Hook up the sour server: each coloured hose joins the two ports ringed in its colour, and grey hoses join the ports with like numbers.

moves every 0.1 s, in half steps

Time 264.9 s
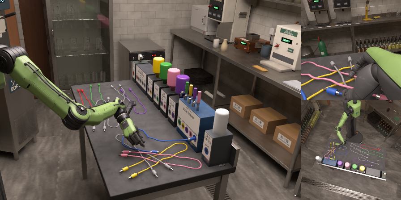C525 R501699548564576492500489401017t515524624i515570625m506543574r490540566e430650519

R550494507505510503500t500503500i500498500m500501500r500500501
R553496506507510504500t500506499i500495499m500500499r501500500
R542510502508506506500t501515496i502485496m500500497r500501498
R526526500508502503500t500502500i500498500m500500501r500500499
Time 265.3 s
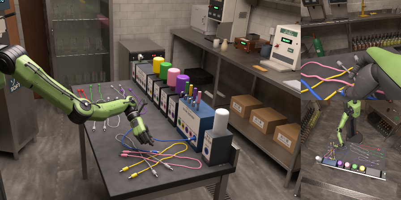C525 R511699549560579491494494400003t516534623i516561623m506544573r490540565e433649529

R513534499508500503500t501509498i501491498m500500499r500500499
R503536499506500502500t499490503i498509503m500500502r500500502
R500534500504498501500t499491502
R500530500504498501500r500500501
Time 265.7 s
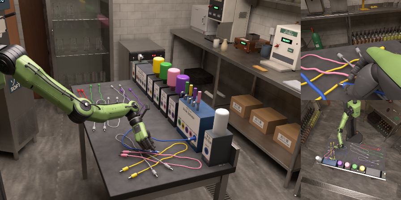C525 R513707549559580496494499400007t515531624i516563625m506544574r490541566e432650531

R500524500503498502500
R500518500
R500510500
Ri499502500
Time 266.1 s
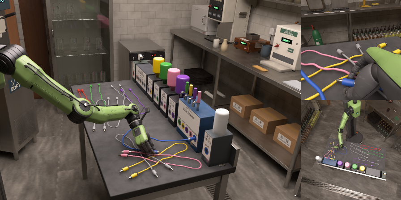C525 R513710549559581498495501400012t515528624i516565625m506544574r490540566e431651532

R501508498500500500500
hold
hold
hold
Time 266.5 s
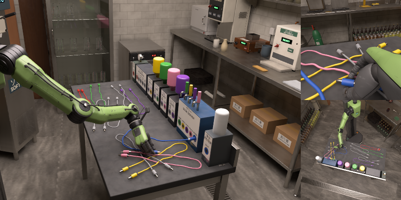C525 R513710549559581498495500400012t515527624i516565625m506544574r490540566e431651532

Ri498503500
hold
R502506497i498504500
R502506494
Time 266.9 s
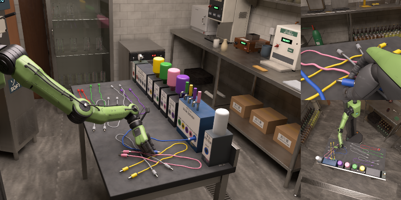C525 R513710549559581497495500400012t515527624i515565625m506544574r490540566e431651532

R501508496500500500500
Ri498506501
Ri498506502
Ri498507502
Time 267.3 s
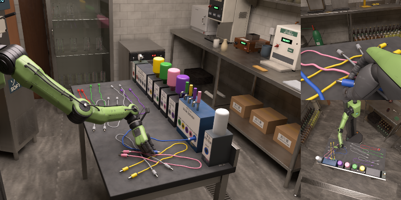C525 R513710548559581498495500400011t515527624i515564625m506544574r490540566e431651532

hold
Ri498507501
Rt500504500i499500501
Rt500505500i500497500
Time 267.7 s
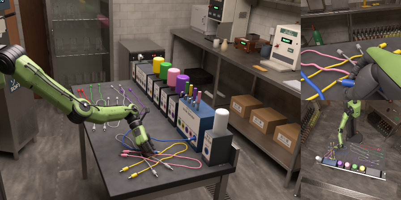C525 R513710549559581497495500400010t515528624i515564625m506544574r490540566e431651532

Rt500505500i500496500
Rt500505500i501495500
Rt500502500
Rt501505499i501496499
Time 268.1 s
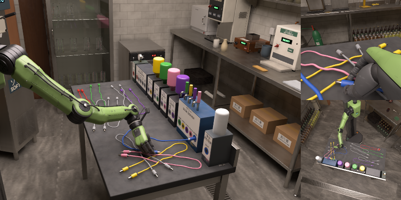C525 R513710548559581497495500400004t515532625i516560626m506544574r490540566e431651532

Rt501514496i502488496m500500497r500500498
Rt502521493i503481493r500500497
Rt502521492i503481492m500500497r500500497
Rm500500497r500500497
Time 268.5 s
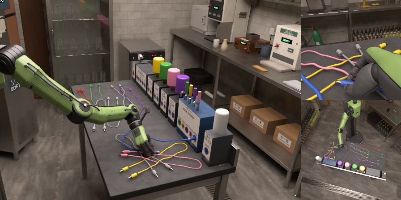C525 R513710548559581497495500400002t516535624i517559626m506544571r490541563e431651532

Ri502481492m500500497r500500497
Rm500500497r500500497
Rm500500497r500500497
hold
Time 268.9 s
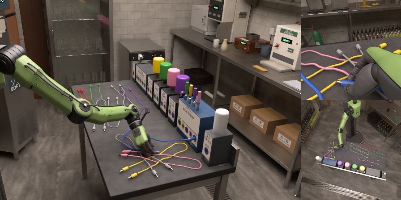C525 R513710548559581497495500400001t515535624i516559625m506544567r490541559e431651532

R494502501498500499500m500500497r500501497
R483496501496502499500
R471486500494504498500t502520493m500500497
R466470501492504497500m500501498r500501499
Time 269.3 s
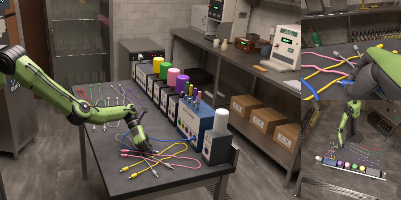C525 R510709548559580494494498400002t515535624i516558625m506544564r490542557e430652529

R468458501491504496500
R476456501489504498500
R486466500
R494482501497502498500
